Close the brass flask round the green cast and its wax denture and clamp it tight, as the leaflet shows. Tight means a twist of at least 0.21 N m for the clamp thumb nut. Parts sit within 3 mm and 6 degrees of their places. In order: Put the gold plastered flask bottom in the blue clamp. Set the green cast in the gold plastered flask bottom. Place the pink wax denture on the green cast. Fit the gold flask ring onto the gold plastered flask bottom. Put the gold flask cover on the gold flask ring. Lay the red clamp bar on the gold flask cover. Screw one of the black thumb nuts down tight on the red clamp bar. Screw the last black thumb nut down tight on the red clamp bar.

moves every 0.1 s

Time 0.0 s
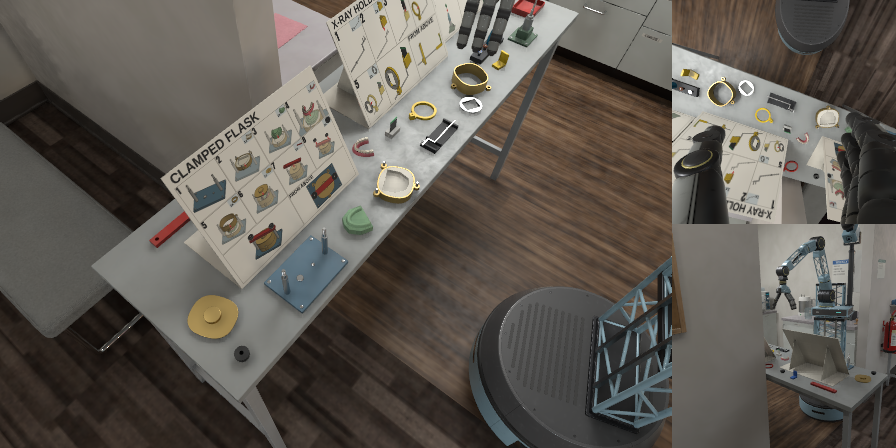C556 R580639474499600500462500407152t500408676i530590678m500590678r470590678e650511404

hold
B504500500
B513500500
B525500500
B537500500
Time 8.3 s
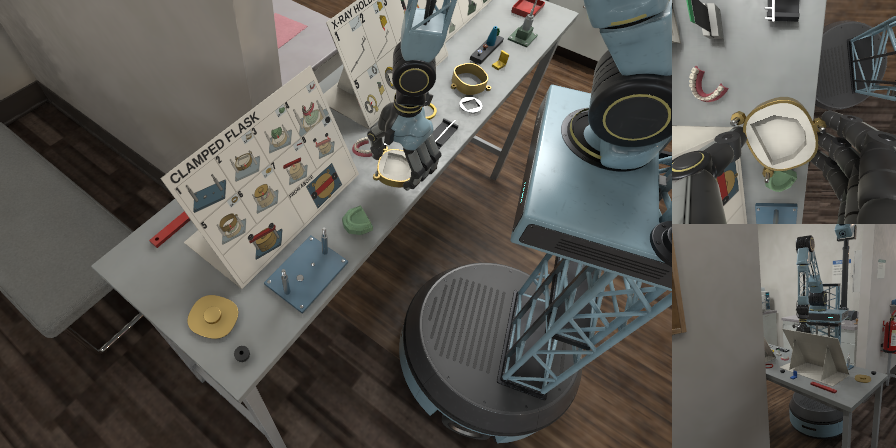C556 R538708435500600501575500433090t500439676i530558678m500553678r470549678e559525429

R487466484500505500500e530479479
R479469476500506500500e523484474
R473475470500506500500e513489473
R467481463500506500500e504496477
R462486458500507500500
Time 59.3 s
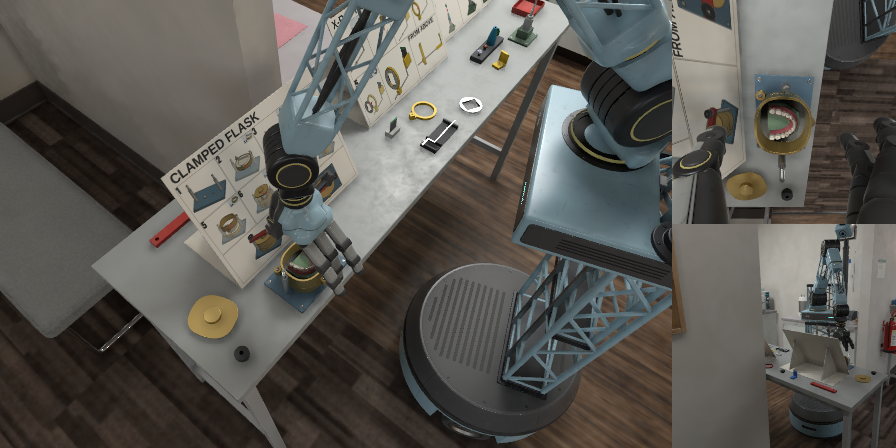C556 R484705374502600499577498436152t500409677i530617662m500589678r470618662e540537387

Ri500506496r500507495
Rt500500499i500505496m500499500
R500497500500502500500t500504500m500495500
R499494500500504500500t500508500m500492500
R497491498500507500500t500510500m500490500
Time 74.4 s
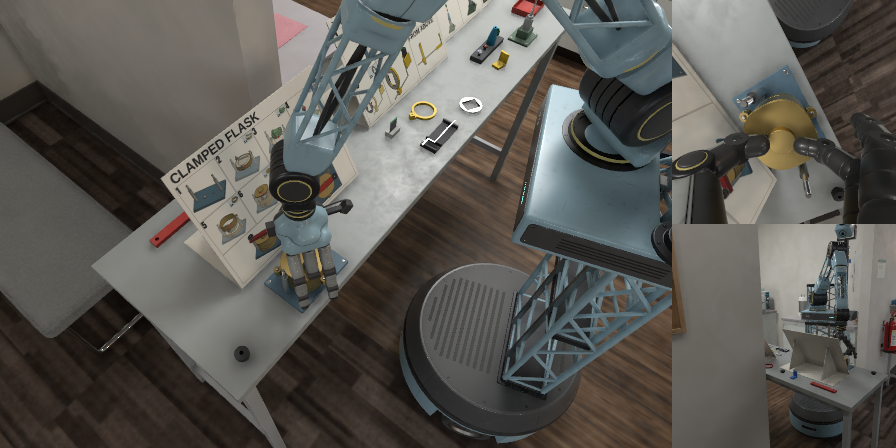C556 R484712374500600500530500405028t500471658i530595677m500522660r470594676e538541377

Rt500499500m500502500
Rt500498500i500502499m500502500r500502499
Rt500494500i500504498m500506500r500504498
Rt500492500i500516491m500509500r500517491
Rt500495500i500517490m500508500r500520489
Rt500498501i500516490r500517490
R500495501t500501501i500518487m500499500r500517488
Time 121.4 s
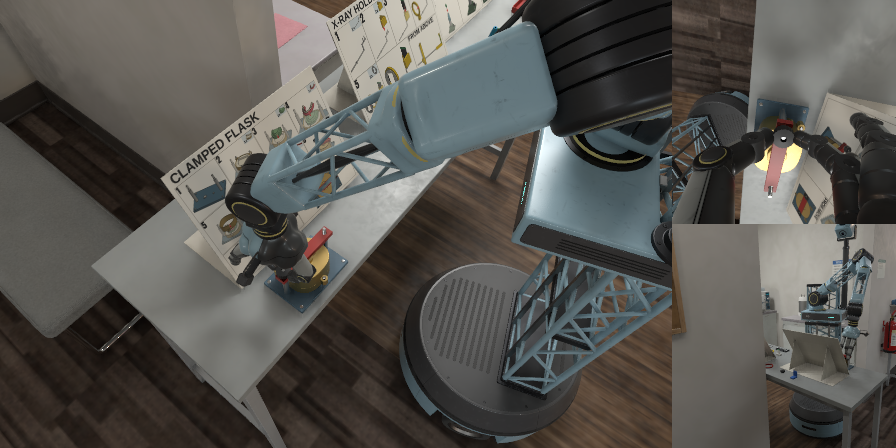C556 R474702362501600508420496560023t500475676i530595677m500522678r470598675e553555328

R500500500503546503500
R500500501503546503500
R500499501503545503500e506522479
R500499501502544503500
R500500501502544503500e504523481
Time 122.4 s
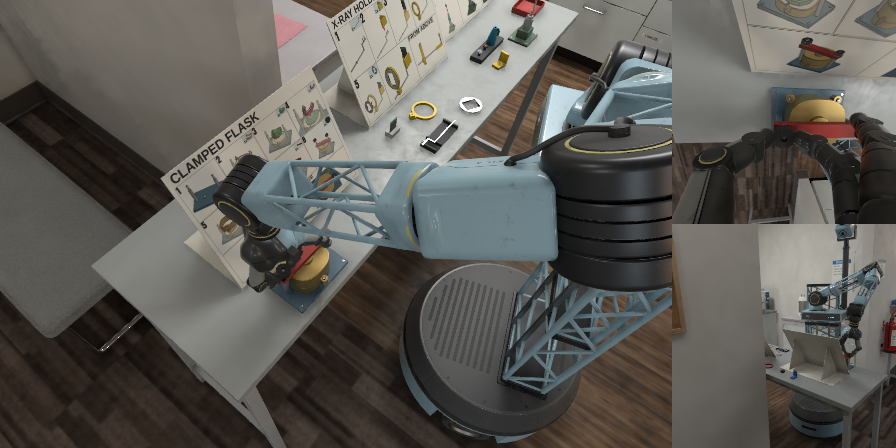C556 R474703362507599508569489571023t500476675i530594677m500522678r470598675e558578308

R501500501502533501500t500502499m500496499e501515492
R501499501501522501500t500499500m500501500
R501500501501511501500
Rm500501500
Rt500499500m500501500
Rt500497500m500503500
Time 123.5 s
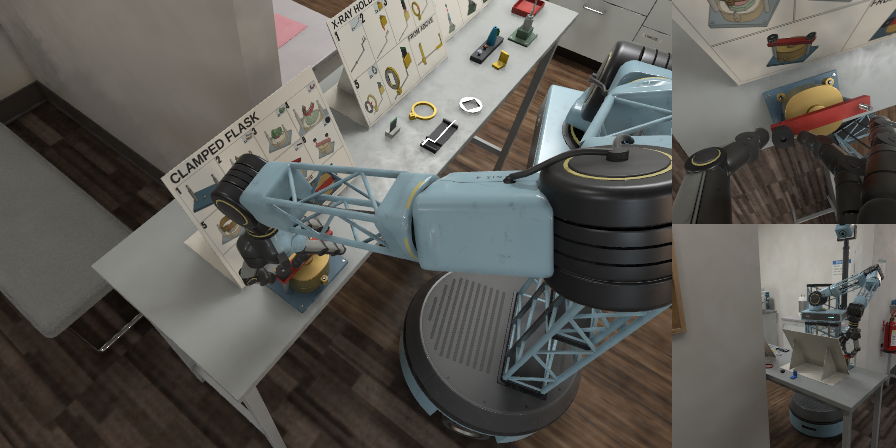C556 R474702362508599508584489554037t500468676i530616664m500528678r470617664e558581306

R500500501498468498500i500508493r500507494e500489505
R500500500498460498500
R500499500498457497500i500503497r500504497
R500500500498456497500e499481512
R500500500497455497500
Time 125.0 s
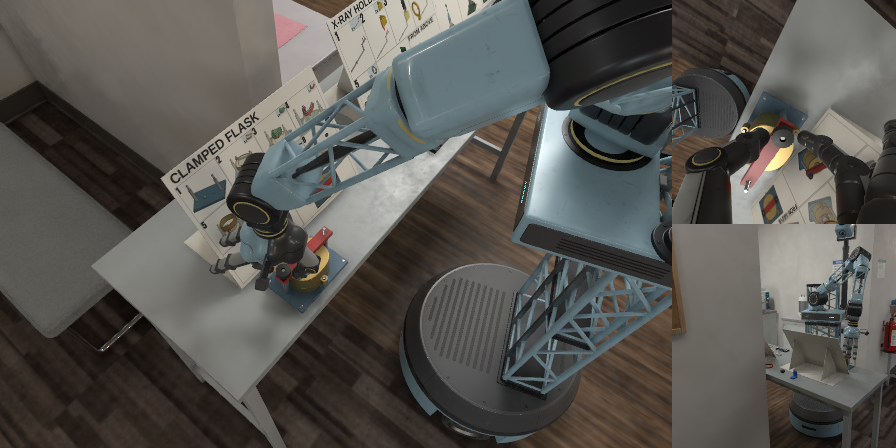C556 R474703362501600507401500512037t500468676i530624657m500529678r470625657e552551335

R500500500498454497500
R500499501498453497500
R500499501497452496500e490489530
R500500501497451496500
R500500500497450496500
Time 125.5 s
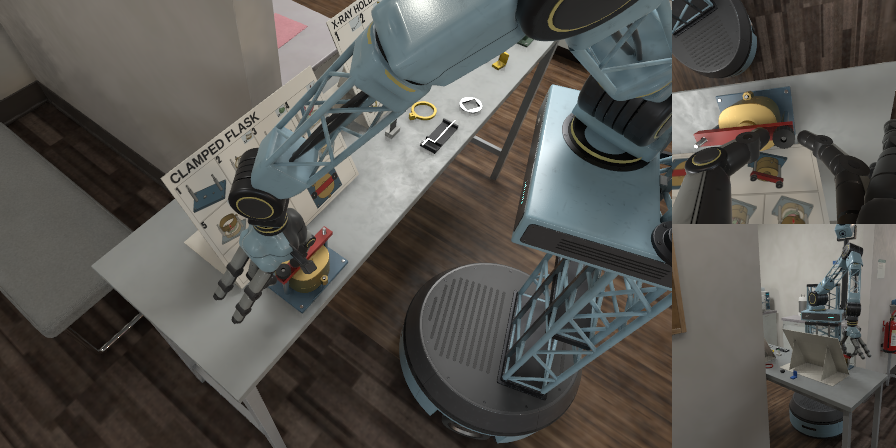C556 R474703362502600504430504429037t500468676i530624657m500529678r470625657e546545351

R500499500497449497500e489492530
R500499500497449497500
R500500500497450496500
R500501501497450496500e490499526
R500500501497450497500
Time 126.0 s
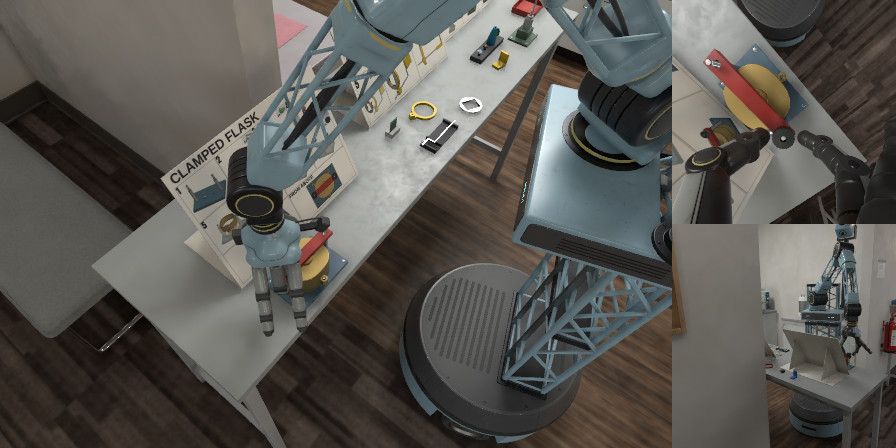C556 R474703362505600503519502402037t500468676i530624657m500529678r470625657e541542366

R501499500497449497500
R500499500497449496500e491500523
R500500501497450496500
R500501500497450497500
R500500500497452497500m500497500
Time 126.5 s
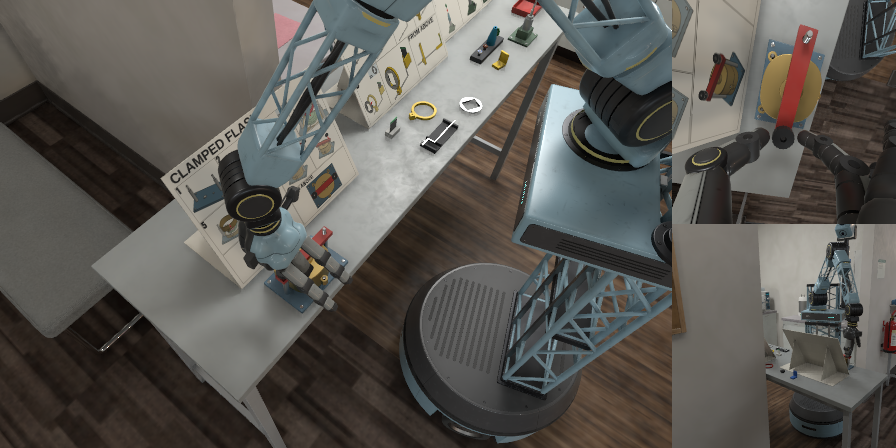C556 R474703362508600504592494460037t500468676i530624657m500529678r470625657e536542379

R500499500498463497500t500504501m500494500e495502513
R500500500499478498500t500508501
R500500499500499500500t500506500m500494499
R500500501501518502500t500506500m500495500
R501500501502536503500t500502499m500497499
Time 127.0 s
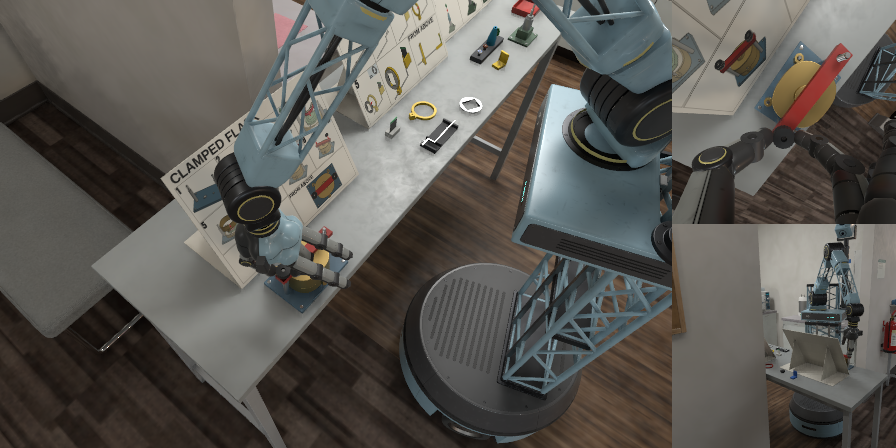C556 R474703362509599505598492484025t500474676i530624657m500523678r470625657e535542382

R501500500502549503500t500505498i500496503m500492497r500498502
R500500500503553503500t500509497i500493506m500486495r500494505e508499476
R500500500503553503500t500510497i500492506m500486495r500491508
R500499499503553504500t500510497i500492506m500485495r500491507
R500499500503552504500i500492506r500492506e510500473
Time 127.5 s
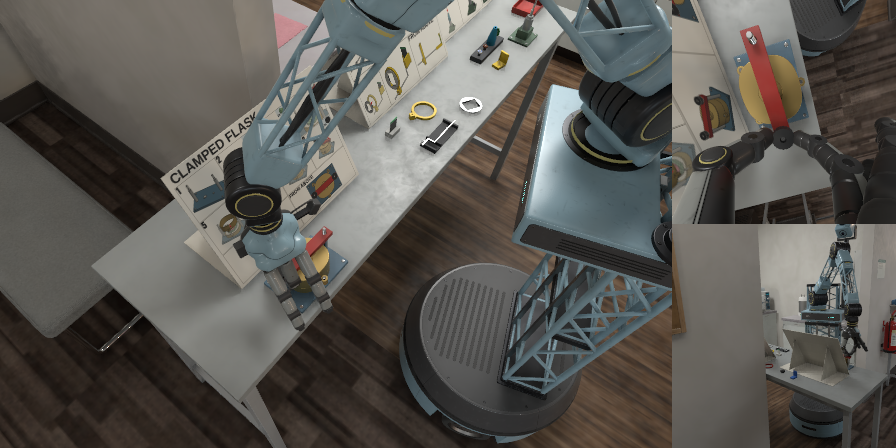C556 R474703362506600502542499409023t500475676i530616663m500521678r470617664e539542370

R500499500503552504500i500492505r500492506
R500500500503552503500i500492505r500492505
R500499501503551503500i500492505r500492505e511504471
R500499501503550503500t500511496i500492505r500495503
R500500500503550504500i500492504r500494503
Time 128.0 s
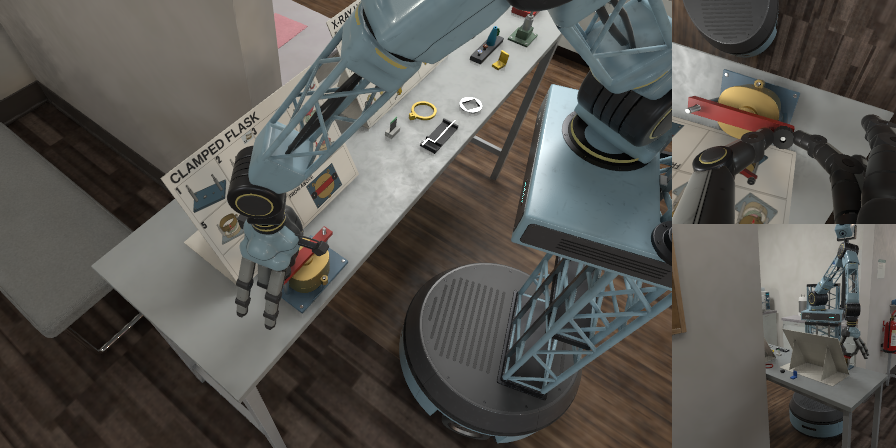C556 R474703362503600502448503414023t500475676i530605671m500521678r470606671e544544356

R500500501503550504500i500491504r500495503e512509467
R500499501503549503500i500492504
R500500500503548502500r500496502
R500500501503548503500e511515467
R501499501503547503500
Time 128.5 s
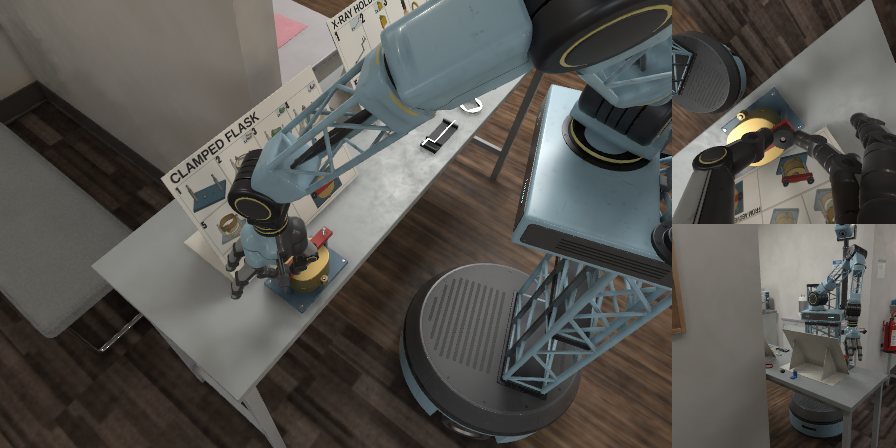C556 R474703362501600505400501491023t500475676i530595676m500521678r470599675e550549339

R501499500503546503500r500498501
R500500501503545502500e509519470
R500499501503545502500
R500499501503545503500
R500500501503545503500e508521474
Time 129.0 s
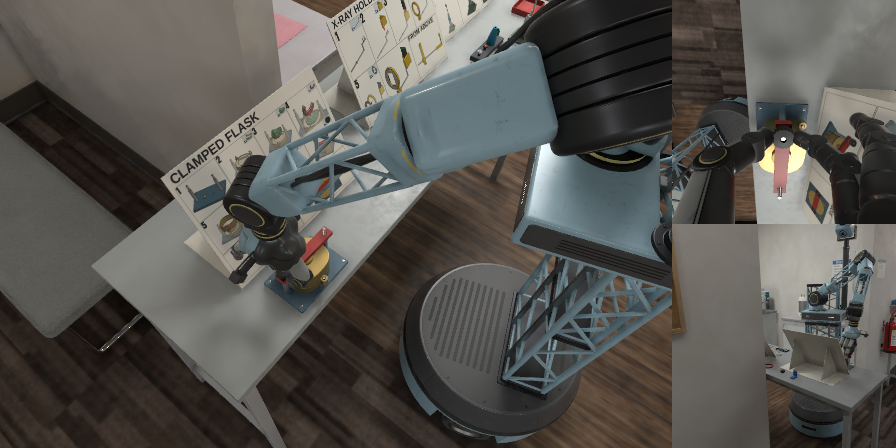C556 R474703362502600509429495570023t500475676i530594676m500521678r470597676e554559324

R501499501503544503500
R501499501503544503500e506522478
R501499501502544503500
R501499501502544503500e504522482
R501500501503544503500
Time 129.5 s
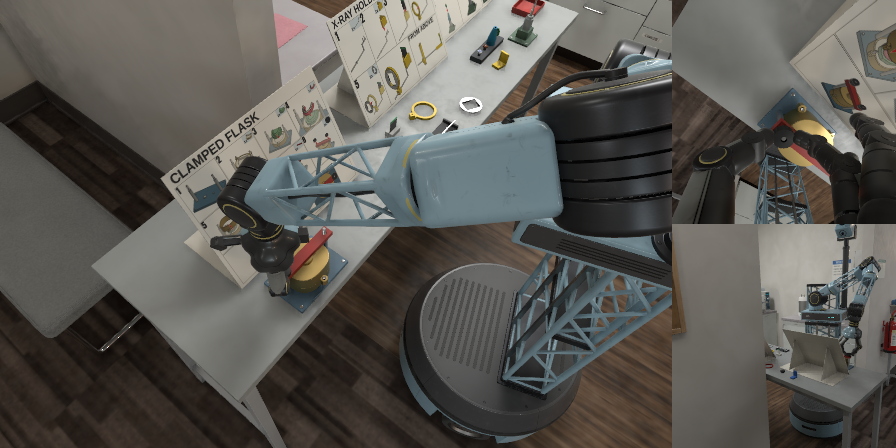C556 R474703362505599510505490599023t500475676i530594676m500521678r470597676e557570313

R501500501503544503500
R501499501502544503500e502520488
R501499501502544502500
R501499501503540502500t500506498m500490496
R501499501502531502500t500501499m500498499e501513493
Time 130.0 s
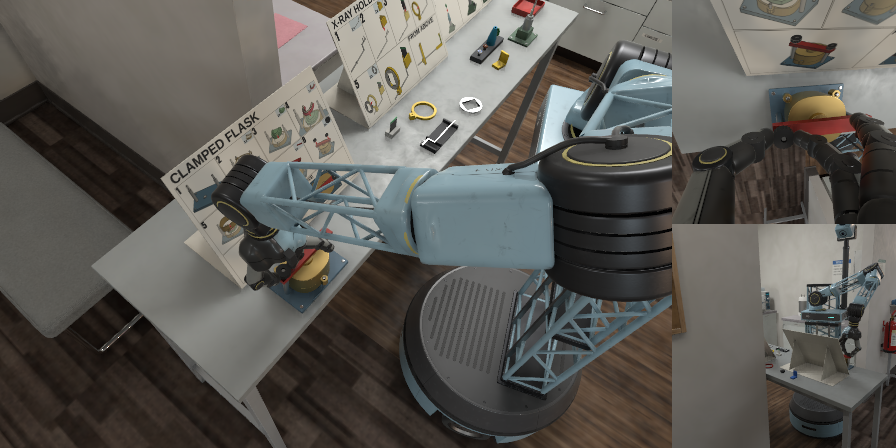C556 R474703362508599509576489564023t500475675i530594676m500522678r470597676e558580307

R501499501501520501500t500499500m500501500
R501499500501509500500
Rt500499500m500501500
Rm500501500
R500500501t500497500m500504500
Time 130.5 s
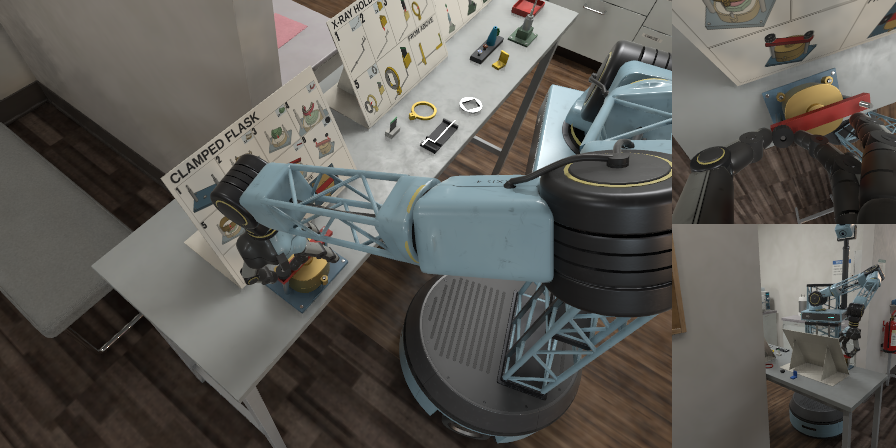C556 R474703362508599508587489549027t500473676i530594676m500523679r470597676e559583305

Rt500494500i500513494m500506500r500511494
Rt500494500i500520489r500516490
Rt500497500i500520488r500516490
Rt500501500i500515490r500515489
R500500500499492500500t500501500i500512490m500500499r500513490
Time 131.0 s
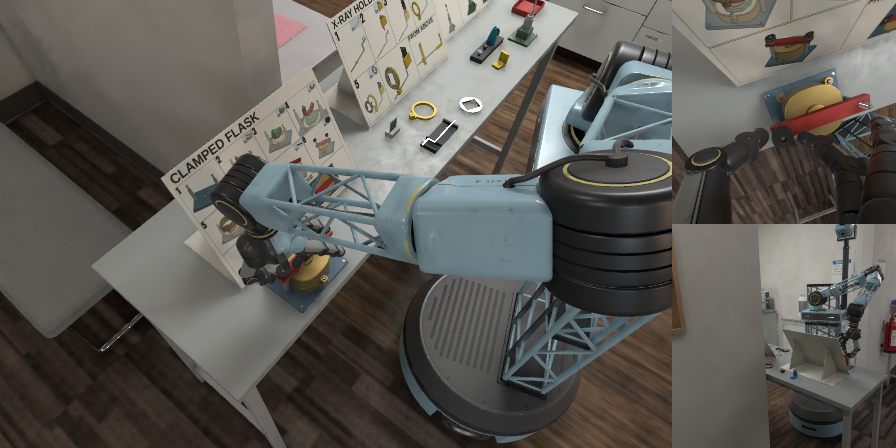C556 R474703362508599508586489549038t500468676i530615665m500529679r470614666e559583305

R500500500499482499500t500501500i500509493r500510492
R500499501498471498500e499490505
R500500500498461497500i500505496r500503497
R501500500498457497500
R500499500498456497500r500501499e499480512
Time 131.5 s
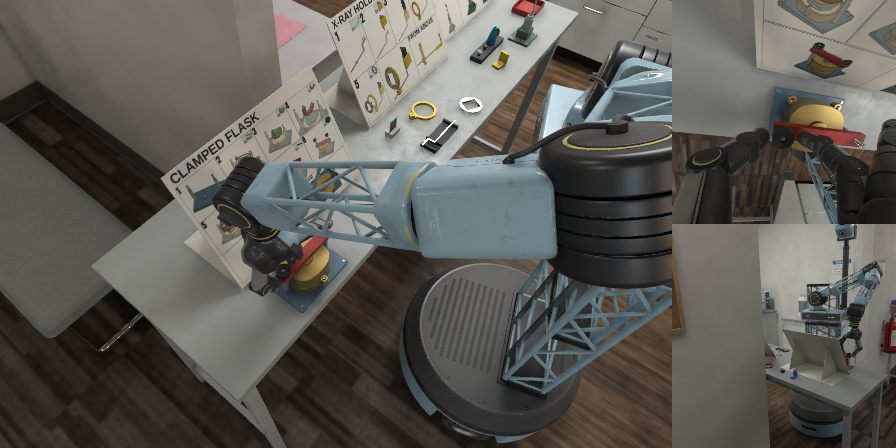C556 R474703362507599510545488589037t500468676i530624658m500529678r470624657e558576309

R500499501497456497500e499482512
R500500500497456497500
R500500500498456497500
R501499501498456498500e497479517
R501499500497456497500
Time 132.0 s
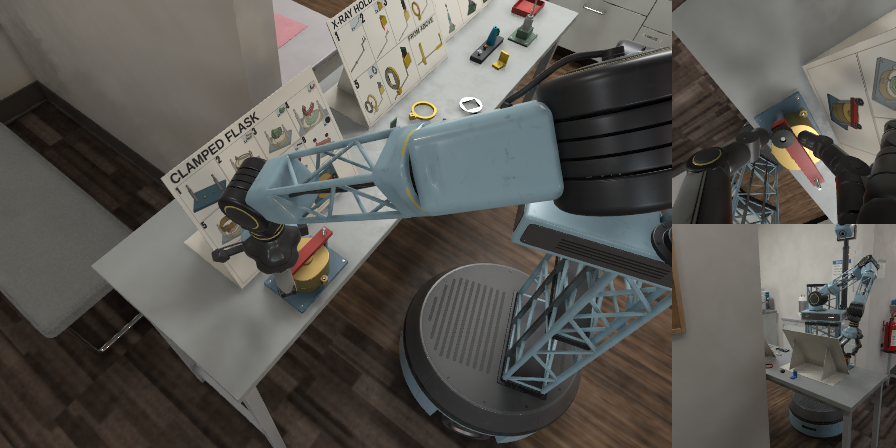C556 R474703362503599510463492592037t500468676i530625657m500529678r470625657e556565318

R500499500498456497500
R500499501498456497500e494480521
R501500500497455497500
R500500500497455497500e492481526
R500499501498454497500
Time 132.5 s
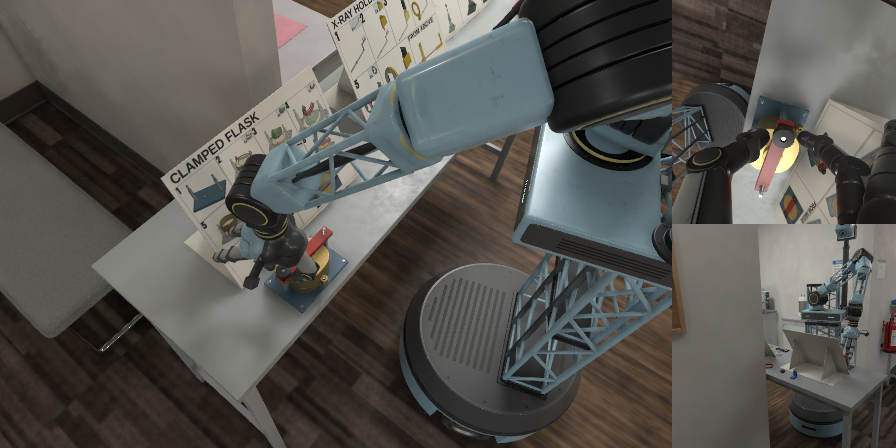C556 R474703362501600508406498533037t500468676i530625657m500529678r470625657e552554330

R501499500498454497500
R500499500497454497500e491485528
R500500501497453497500
R500500500497452497500
R500499500497452496500
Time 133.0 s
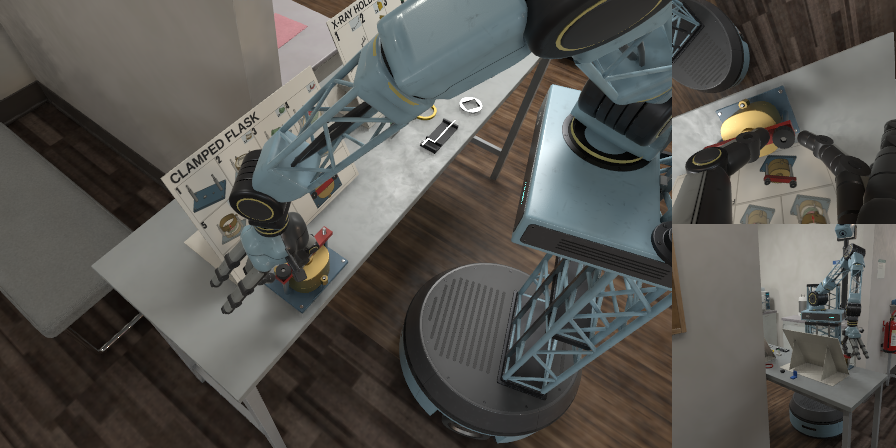C556 R474703362501600505416503446037t500468676i530625657m500529678r470625657e548546346

R500499501497452496500e490492528
R500500500497452497500
R501500500497451497500
R500499501497449497500
R500500501497449496500e490497525
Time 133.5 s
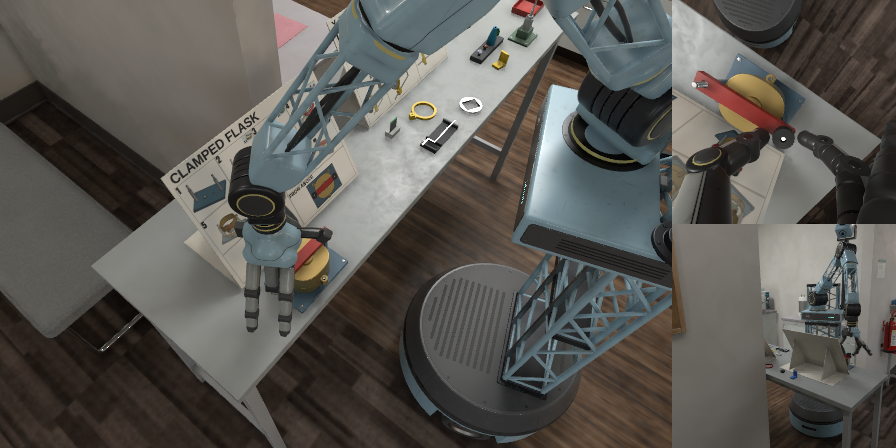C556 R474703362504600502494503400037t500468676i530625657m500529678r470625657e542542362

R500500500497450496500
R500500499497450497500
R500500501497449497500
R500500501497449497500e492501521
R500500500498450496500
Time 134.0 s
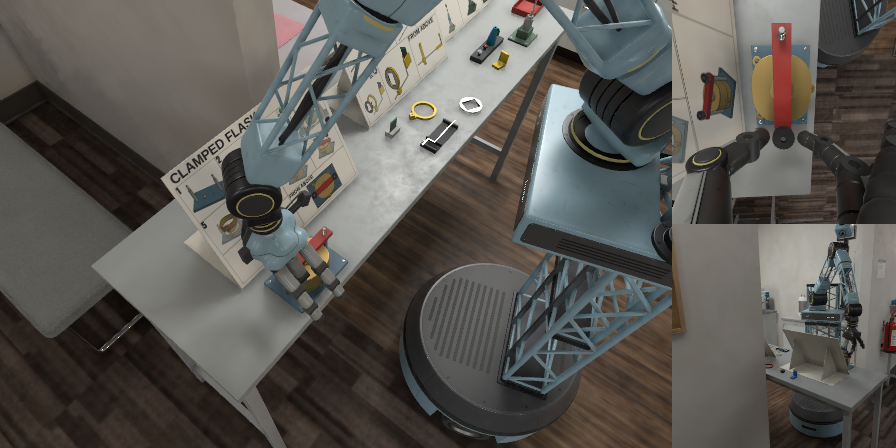C556 R474703362507600503579496439037t500468676i530625657m500529678r470625657e537542375

R500500499498450496500
R500500501498459497500t500504500m500497500
R500500501498473499500t500505500m500496500
R500500499499486499500m500496500
Rt500505500m500496500
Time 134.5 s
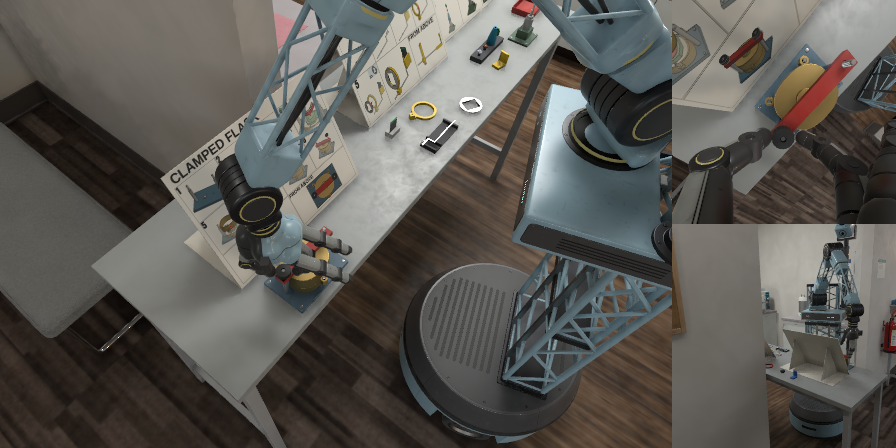C556 R474703362509599506600491499030t500472676i530625657m500525678r470625657e534543383

Rt500505500m500496500
Rt500505500m500496500
Rt500502499m500498499
R501500501500507501500t500510496i500497503m500485494r500496504
R501500501500517501500t500518492i500493506m500473488r500493506e504498491
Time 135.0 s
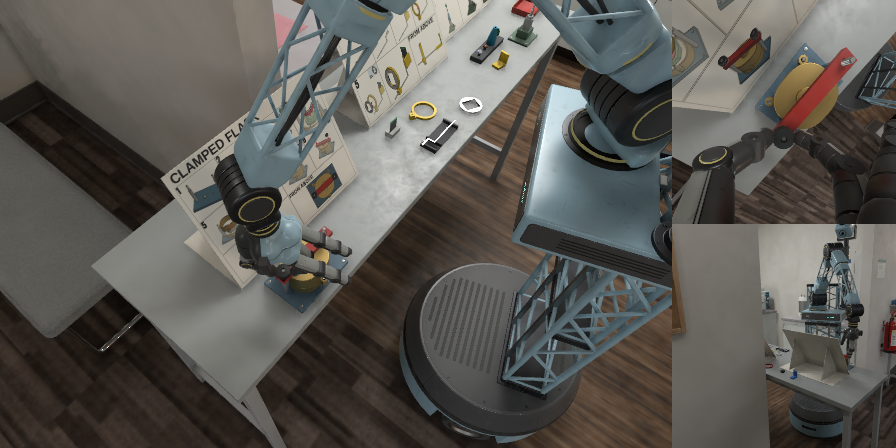C556 R474703362509599506599492492023t500475676i530624658m500522677r470623658e535543383

R501499500501530502500t500522491i500493506m500468485r500493506
R500499500503543503500i500492506r500492506
R501499500503550503500t500522491i500492506r500492506
R501499500503552503500i500492506r500492506
R500499500503552504500i500492505r500492505e510499475
